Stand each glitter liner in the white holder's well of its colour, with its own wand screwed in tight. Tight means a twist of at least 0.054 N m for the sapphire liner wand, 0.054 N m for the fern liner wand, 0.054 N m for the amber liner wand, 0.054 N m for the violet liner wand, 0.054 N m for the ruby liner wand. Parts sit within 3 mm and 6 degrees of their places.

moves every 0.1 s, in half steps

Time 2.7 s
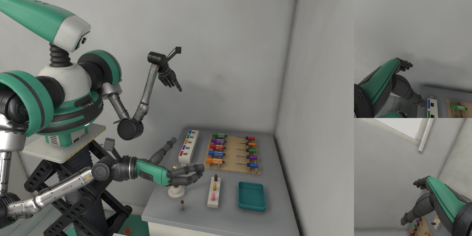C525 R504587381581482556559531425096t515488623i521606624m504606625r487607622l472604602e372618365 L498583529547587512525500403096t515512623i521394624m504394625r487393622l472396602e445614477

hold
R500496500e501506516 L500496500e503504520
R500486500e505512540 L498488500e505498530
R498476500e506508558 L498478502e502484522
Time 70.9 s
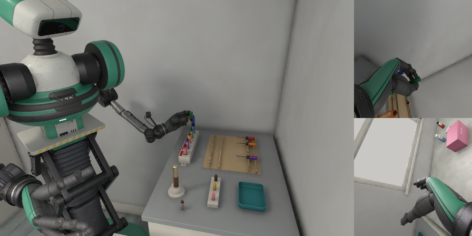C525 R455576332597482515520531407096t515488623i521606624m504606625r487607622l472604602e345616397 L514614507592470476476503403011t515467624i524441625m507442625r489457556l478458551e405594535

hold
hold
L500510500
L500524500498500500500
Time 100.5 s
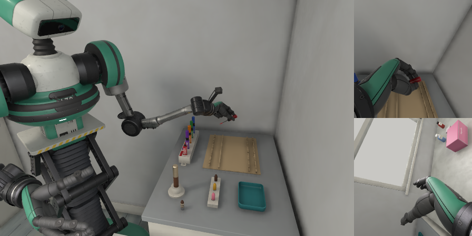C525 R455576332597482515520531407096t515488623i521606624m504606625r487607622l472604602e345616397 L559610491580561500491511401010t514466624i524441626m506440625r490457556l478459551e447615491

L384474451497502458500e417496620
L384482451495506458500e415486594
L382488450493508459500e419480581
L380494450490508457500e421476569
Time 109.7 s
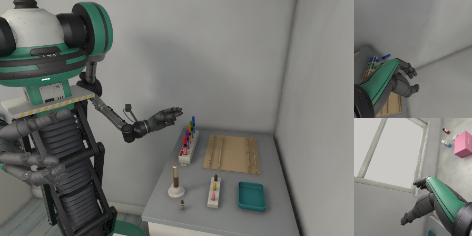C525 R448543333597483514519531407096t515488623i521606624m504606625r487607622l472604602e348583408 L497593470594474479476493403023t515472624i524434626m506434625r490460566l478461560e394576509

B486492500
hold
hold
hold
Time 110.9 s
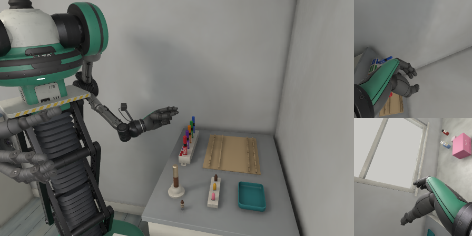C525 R445543334597483515519531407096t515488623i521606624m504606625r487607622l472604602e344583409 L495593471594475479476493403023t515472624i524434626m506434625r490460566l478461560e390576510

L500496500500502500500
L507496495502506500500
L518494489504510497500e506502501
L529492481506516497500e506502499
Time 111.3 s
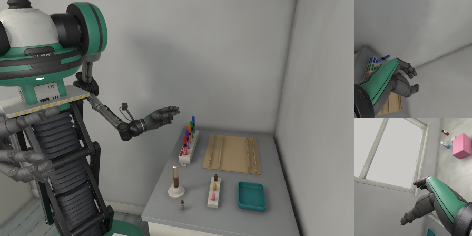C525 R445543334597482515520531407096t515488623i521606624m504606625r487607622l472604602e344583409 L496592470593474474471494404023t515472624i524434626m506434625r490460566l478461560e391576510

L534488476508522497500e508502501
L540486471512526498500e513504506
L542484464514530498500e516504507
L546484460516534499500e517506507
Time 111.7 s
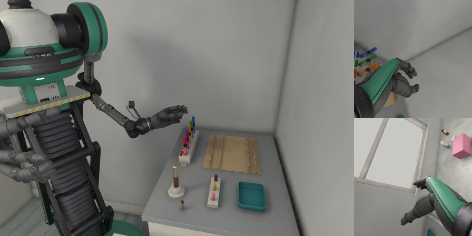C525 R445543334597482515520531407096t515488623i521606624m504606625r487607622l472604602e344583409 L504589462586475455454503411023t515472624i524434626m506434625r490460566l478461560e393577511

L549486455520538501500e520504509
L549492453525540504500e524504508
L549498453527540505500e524504510
L547504457532542509500e526504510
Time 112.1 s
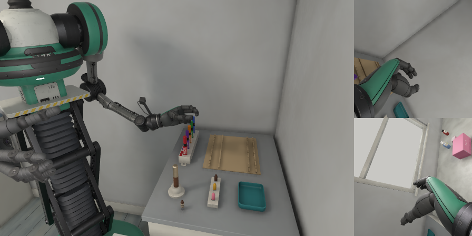C525 R445543334597482515520531407096t515488623i521606624m504606625r487607622l472604602e344583409 L514589451570487430431515429023t515472624i524434626m506434625r490460566l478461560e398578512

L544514462537540512500e528504509
L542522470542538517500e528502511
L539532481544536521500e530502511
L538540497547532524500
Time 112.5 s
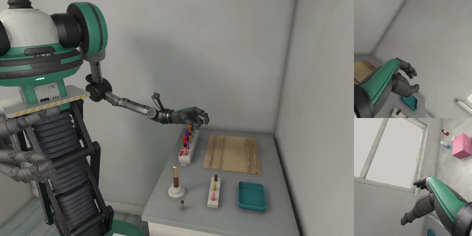C525 R445543334597482515520531407096t515488623i521606624m504606625r487607622l472604602e344583409 L521595445549516414414523455023t515472624i524434626m506434625r490460566l478461560e405579514

L535546514550526528500
L532548533552522532500e532502507
L529550552551514534500e532500511
L528548570551508536500e534500510
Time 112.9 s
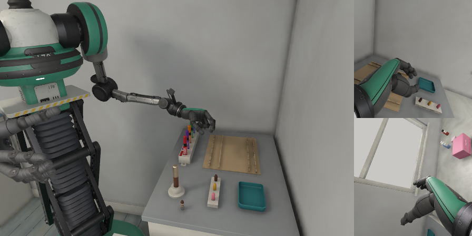C525 R445543334597482515520531407096t515488623i521606624m504606625r487607622l472604602e344583409 L527606453530554421405515474023t515472624i524434626m506434625r490460566l478461560e411579516

L523544585551502538500
L517538599550496540500
L511528608546490541500e531498505
L501520613543484539500e529498501
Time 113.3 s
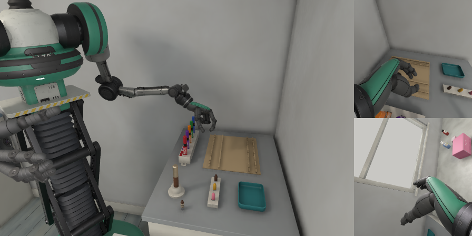C525 R445543334597482515520531407096t515488623i521606624m504606625r487607622l472604602e344583409 L530615474513582445404497473023t515472624i524434626m506434625r490460566l478461560e418579518

L496510614539482538500e527498503
L489500612537478536500e527496505
L484492606532476535500e527496505
L478486597528476532500e525494506
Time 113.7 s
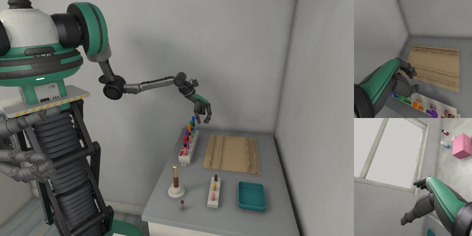C525 R445543334597482515520531407096t515488623i521606624m504606625r487607622l472604602e344583409 L527615497499594467412483456023t515472624i524434626m506434625r490460566l478461560e423578519

L475484588524478530500e523496506
L475480575521478527500e521496504
L476480563516478524500e519496503
L476482551514482520500e515496504
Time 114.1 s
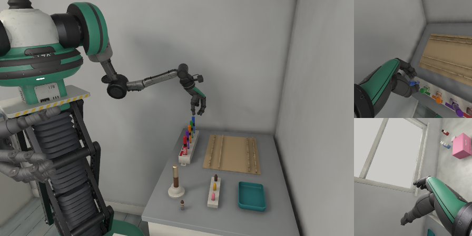C525 R445543334597482515520531407096t515488623i521606624m504606625r487607622l472604602e344583409 L522611513486597478424476440023t515472624i524434626m506434625r490460566l478461560e427577519

L481486540511486516500e513496504
L484488527506490511500e509498503
L491492516503492508500
L495496507
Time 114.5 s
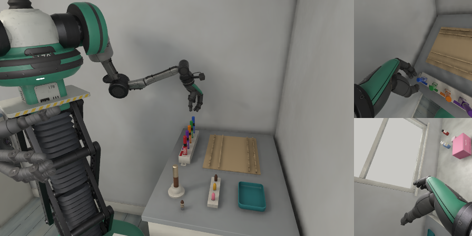C525 R445543334597482515520531407096t515488623i521606624m504606625r487607622l472604602e344583409 L519609518481596481430473433023t515472624i524434626m506434625r490460566l478461560e429577520

hold
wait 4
L498498500
hold
hold
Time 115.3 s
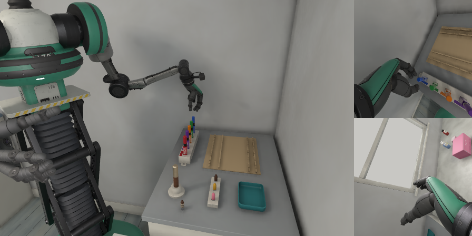C525 R445543334597482515520531407096t515488623i521606624m504606625r487607622l472604602e344583409 L519609518481596481430473434023t515472624i524434626m506434625r490460566l478461560e429577520

L500502502
L500510502
L498520502502500500500
L498530502
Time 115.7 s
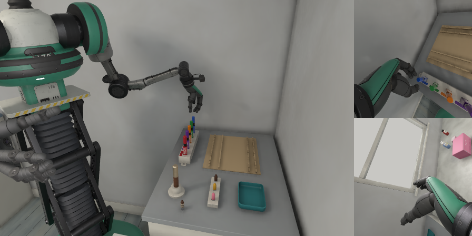C525 R445543334597482515520531407096t515488623i521606624m504606625r487607622l472604602e344583409 L519612519481596482430474433023t515472624i524434626m506434625r490460566l478461560e428577520

L500534502
L500536502
L500534500
L500528500
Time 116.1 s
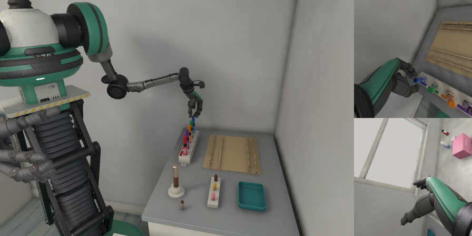C525 R445543334597482515520531407096t515488623i521606624m504606625r487607622l472604602e344583409 L519619519481596482430474433023t515472624i524434626m506434625r490460566l478461560e427578519

L500520500t500497500i500504500m500502500
L500512498500508500500t500495500i500506500m500504500
L500506498500516500500i500506500m500504500
L500502500500530500500t500495500i500505499m500504500
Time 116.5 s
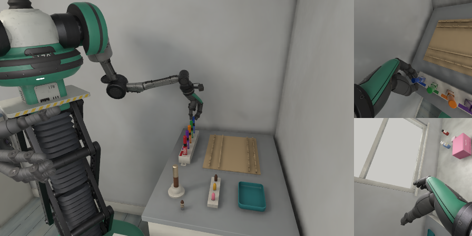C525 R445543334597482515520531407096t515488623i521606624m504606625r487607622l472604602e344583409 L519621519479596484426474439014t515468624i524440626m506438625r490460566l478461560e426578519

L500502500500544500500t500499500i500502499m500500501
L502502498500558498500t501492498i499505499m500503499r500500499l500500499
L502502498500568500500t502483494i499508498m499507497r500500497l501500497
L500502498500586500500t502478491i498511496m499511495
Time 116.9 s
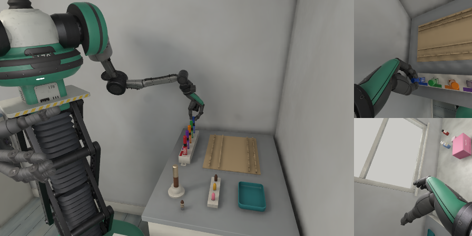C525 R445543334597482515520531407096t515488623i521606624m504606625r487607622l472604602e344583409 L519622518474596494407474475009t515464624i524443625m506439625r490460564l479461558e425575526

L499502496498602500500t502481493m499510496r500500497
L497500496498616500500t501483494i498509497m500510496r500500497l501500498
L495500497498622500500t501484494i499508497l501500498
L496500499500624500500t500485495i499507498r500500497l500500498
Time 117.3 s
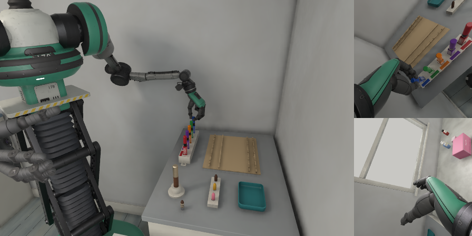C525 R445543334597482515520531407096t515488623i521606624m504606625r487607622l472604602e344583409 L519622518478596516418473550008t516464624i524444625m506439625r490460561l479461555e428567538

L496502499500624502500t500486495i499506498m500508497r500500497l500500498
L496502499498624502500t500488496m500507497l500500498
L494500501498616502500t500491497i499503499m500505498
L496500501498576502500t500497499i500501499m500502499r500500501l500500501
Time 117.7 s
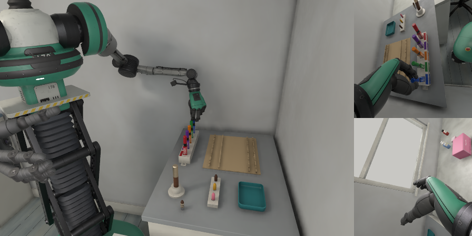C525 R445543334597482515520531407096t515488623i521606624m504606625r487607622l472604602e344583409 L518622518496596528480472594008t516465624i524444625m505439625r490460558l479461553e438558544

L498500500498524500500t500501500i500499500m500499500
L500500502498458500500t500501500i500499500
L503500504498408500500t500502500i500498500m500498500
L502500502498380498500t500502500i500497500m500497500
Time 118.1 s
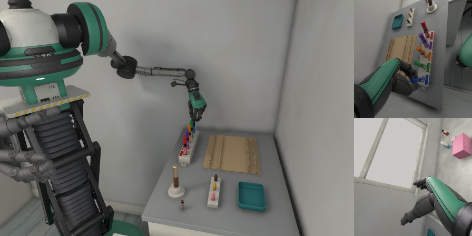C525 R445543334597482515520531407096t515488623i521606624m504606625r487607622l472604602e344583409 L518622519486596523449473582012t515467624i524442625m505437625r490460560l479461555e435560543

L504498501498374498500t500504500i500496500m500495500e442544471
L503498504500372498500i500494500m500497500r500500501l500500501
L503500504500372498500t500503500m501499500r500500502l500500502
L503500504502374500500i500496500
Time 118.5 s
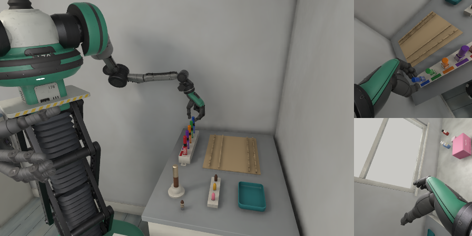C525 R445543334597482515520531407096t515488623i521606624m504606625r487607622l472604602e344583409 L518622519475597503404475512020t515471624i524436625m506434625r490460561l478461556e425568536

L503498504502374502500t500497500i500501500m501502500r500500505l501500504
L501498504500374502500t500496501i500503501m500504501
L500500502500382502500t500496500
L500500500500424502500t500496500i500504500m500505500l500500501
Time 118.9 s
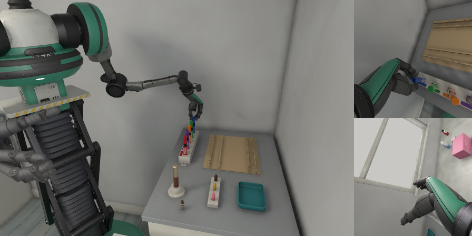C525 R445543334597482515519531407096t515488623i521606624m504606625r487607622l472604602e344583409 L519622519481597482426474437014t515467624i524438626m506438626r490460566l479461559e425577522

L500500498502478502500t500497499i499502499m500502499
L500500500502544502500t501488496i499506498m500505497r500499499l500500499
L502498498500592502500t502484495i498508498m499506497r500500497l500500497
L500498498500618502500t502484494i499509497m500506497l501500497
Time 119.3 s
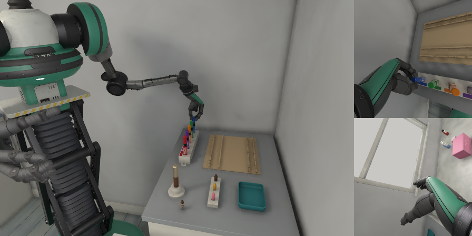C525 R445543334597482515520531407096t515488623i521606624m504606625r487607622l472604602e344583409 L519622519475596491410473467009t516464624i524439626m506441624r490460564l479461558e425575525

L499498496500626500500t502482493i498511496m500508497r500500497
L499500496500628500500t501482493i498512496r500500497l501499498
L497500494498628500500l500500498
L495500495498628500500i498511496r500500497l500500498
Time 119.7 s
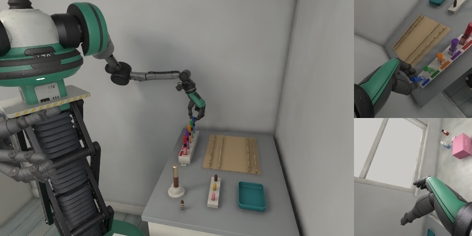C525 R445543334597482515520531407096t515488623i521606624m504606625r487607622l472604602e344583409 L519622518477596515417472548008t516464624i524440625m506441624r491460561l479460555e428566538

L495500497498628500500t501483493i498510496m499506497r500500497l500500498
L494498499498626502500t501485495i498509497l500499498
L494498501498618502500t500489496i498506498m500504498l500500499
L496498501498578500500t500497499i499502500m501501500r500500501
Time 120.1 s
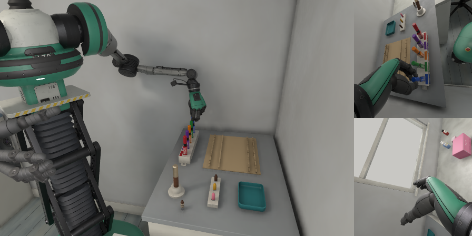C525 R445543334597482515519531407096t515488623i521606624m504606625r487607622l472604602e344583409 L518622518495596528480472594008t516464624i524439625m506441624r491460558l479460553e438558544

L500500500500526500500t500501500i501500500m501499500l500501501
L500500500498460500500t500501500i500499500m500498500
L502498502498408500500t500502500i500499500m500498500e455532487
L503498504498380498500t500502500i500498500m500497500
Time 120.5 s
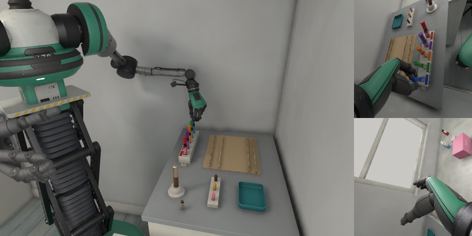C525 R445543334597482515520531407096t515488623i521606624m504606625r487607622l472604602e344583409 L518622519486596523449473581013t515466624i524438626m506439624r491460560l479461554e436559543

L503498504498374498500t500503500i500496500m500496500
L503500504500374498500i500497500m500497500
L505500503502372498500t500503500m500498501r500500502l500500502e461546448
L505500503502372500500t500503500i499500500r500499503
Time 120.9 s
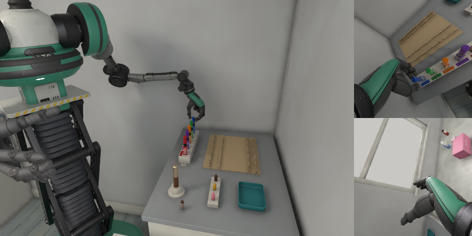C525 R445543334597482515519531407096t515488623i521606624m504606625r487607622l472604602e344583409 L519622519475597504404475512019t515469624i524435626m506435625r491460561l478461555e426568537

L501498504500374500500t500498501i499504500m500501501r499500506l500500505
L501500504500376502500t500496501i499506500m500504501
L498500502500384502500t500496500i500506500m500505500
L500498500502424502500i500502500m500502500
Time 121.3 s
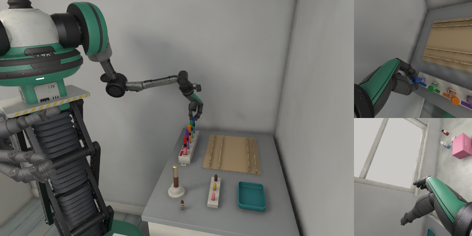C525 R445543334597482515519531407096t515488623i521606624m504606625r487607622l472604602e344583409 L519622519481597482426474438013t515467625i524440626m506439625r490460566l478461559e425576522

Lt501490497i499505498m500503498r500500499l501500500
Lt502483495i499508497m500506497r500500497l501500497
Lt501490497i499505498m500503498
Lt501490497i499506498m500504498r500500497
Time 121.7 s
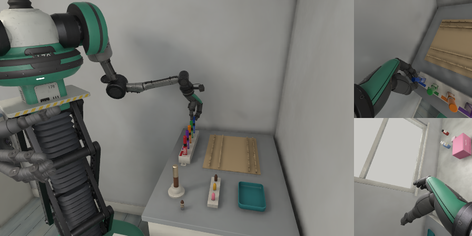C525 R445543334597482515520531407096t515488623i521606624m504606625r487607622l472604602e344583409 L519622519481597482430474433009t515464624i524440625m506440625r490460563l479461557e426577519

Lr500500497l501499498
Lt502491497l501499498
L500500498498526500500t502492497r500500497l500499498
L501500496498570500500
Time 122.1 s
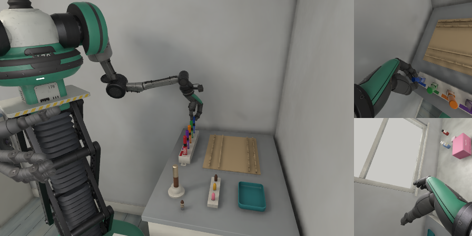C525 R445543334597482515520531407096t515488623i521606624m504606625r487607622l472604602e344583409 L519622519479597484422474442009t515464624i524440625m506440624r490460560l479460554e426577520

L501500496500608500500t501491497r500499497l500500498
L499500496500622500500t501488496i498508497m500505498l500499498
L499500496500626500500t501485495i498509497m499506498r500499498
L499500496498626500500t501483494i498510496m499507497r500499498l500499498
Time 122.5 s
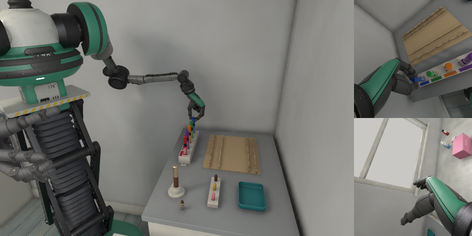C525 R445543334597482515520531407096t515488623i521606624m504606625r487607622l472604602e344583409 L519622518474596507406473519009t515464624i524440625m506441624r490459558l478459552e426570534

L497498496498628500500
L495498497500628500500r500499499
L493500497500626500500r500498499
L494500499498624502500
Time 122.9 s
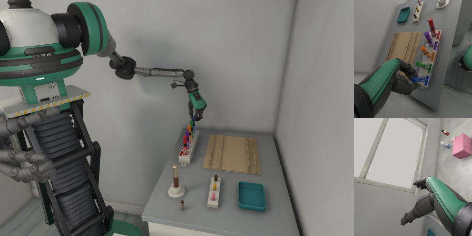C525 R445543334597482515520531407096t515488623i521606624m504606625r487607622l472604602e344583409 L518623518488596526455472585008t515464624i524440625m505441624r490458556l478458551e434560543

L496500501498600502500t501492498i499505499m500503499r500499500
L498498502498554500500t500499500i500501500m500500501r500501500
L500498500498492500500t500501500i500499500m500499500
L500498502498430500500t500502500i500499500m500498500r500501500
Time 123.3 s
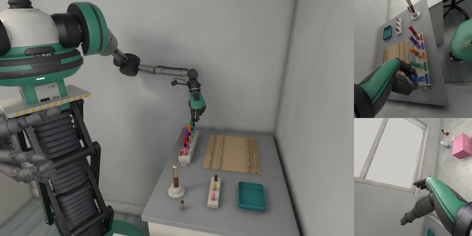C525 R445543334597482515520531407096t515488623i521606624m504606625r487607622l472604602e344583409 L518623518494596527476472593011t515466624i524439625m505440624r490458556l478458551e439557544

L502500502498390498500t500502499i500498499m500497499e445538485
L503500504498374498500t500502500i500497500m500497500
L503498504498372498500t500502500i500497500m500497500
L505498503500372498500t500503500r500501503l500501501
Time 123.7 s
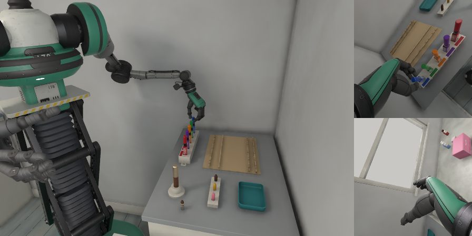C525 R445543334597482515520531407096t515488623i521606624m504606625r487607622l472604602e344583409 L518622519477597511413475543017t515468624i524436625m505437624r490458556l478458551e429564540

L504500501502374498500t500503500m501498501r500501504l501502505e468550443
L503500504502374500500t500503500r500501508l500501504
L501498504500374502500t500496501i500504500m501503501r500500508l501501507
L501498504500374502500t500496500m500504500
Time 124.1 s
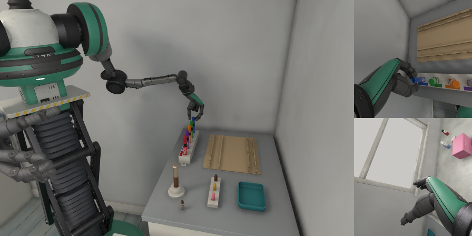C525 R445543334597482515519531407096t515488623i521606624m504606625r487607622l472604602e344583409 L519622519477597489412474461017t515469624i524437625m506437625r491460565l479460557e424574528

L500498502500400502500t500496500i500505500m500505500
L500500500502448502500t501497499i500501499m500502499
L500500500502512502500t502487496i499506498m500506498r500500498l500500499
L502500498502570502500t503477491i498510496m499510495r499500497l500500497
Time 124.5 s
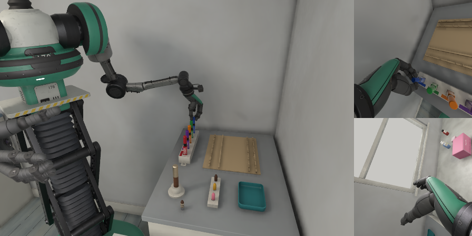C525 R445543334597482515520531407096t515488623i521606624m504606625r487607622l472604602e344583409 L519622519479597484423474442010t515465624i524440625m506440625r491459565l479461559e425577520

L502498498500608502500t503474489i498512496m499512494
L499500496500624502500r500500497
L497500496498628500500t502477490r500500497l501499498
L497500494498628500500t501479491l501499498
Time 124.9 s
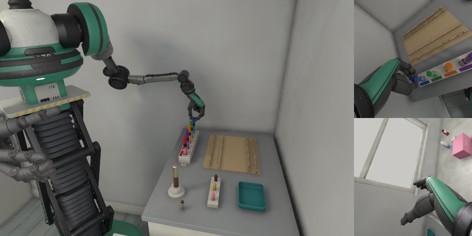C525 R445543334597482515520531407096t515488623i521606624m504606625r487607622l472604602e344583409 L519623519474596507406473519008t516463623i524441625m506440625r490459562l479460556e426570534

L497500494498626500500t501480492m500512495r500500497l501499498
L495500497498626500500t501481493i498510497m500511495l500500498
L494500499498626502500t500482493i498509497m500510495r500499497l500500498
L494500499500626502500t500483494m500509496l500500498
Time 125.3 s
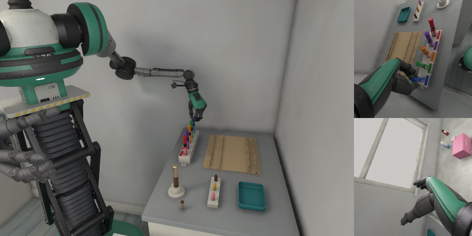C525 R445543334597482515520531407096t515488623i521606624m504606625r487607622l472604602e344583409 L518623518488596525454472584008t516464624i524441625m506440625r490459559l479460553e434561543

L496498501500600502500t500491497i499504499m500505498r500500499l500500499
L498498500498554500500t500499500i500500499m500501500r500501501l500500501
L500500500498492500500t500501500i500499500m500499500
L500500502498430500500t500501500i500498500m500498500
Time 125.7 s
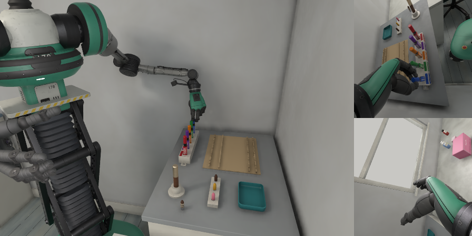C525 R445543334597482515520531407096t515488623i521606624m504606625r487607622l472604602e344583409 L519623518494596527475472593011t516465624i525440625m506439625r490460559l478460553e439557544

L503498504498390498500t500502499i500498500m500497500r500500501
L503498504498376498500t500502499i500497500m500497500
L503500504497374496500t500503500i500497500m500497500e446544467
L502500502500374498500t500504500r500500502l500500502
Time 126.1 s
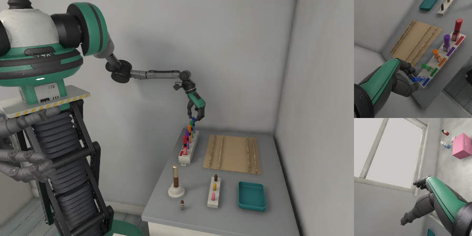C525 R445543334597482515520531407096t515488623i521606624m504606625r487607622l472604602e344583409 L518623519478597512413475543017t515468623i525436625m506436625r490460560l478460554e429564541

L502500502500372500500t500504501i499499500l501501504
L503498504502372500500r500500502
L501500504502374502500t500497501i499503501m501504501r500500505l500501504
L501498504500376502500m501504500
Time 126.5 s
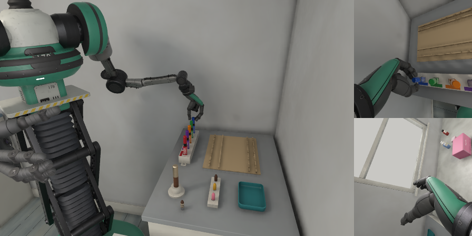C525 R445543334597482515519531407096t515488623i521606624m504606625r487607622l472604602e344583409 L519623519477597489412474460018t515470624i524437625m506437626r490460564l479461558e424573529

L500498502500402502500t500495500i500504500m501505500
L500500500500448502500t500496499
L502500500502510502500t501488496i499507498m499506498r500500498l501500499
L502500498502564502500t502480493i498510497m499509496r500500497l501500497
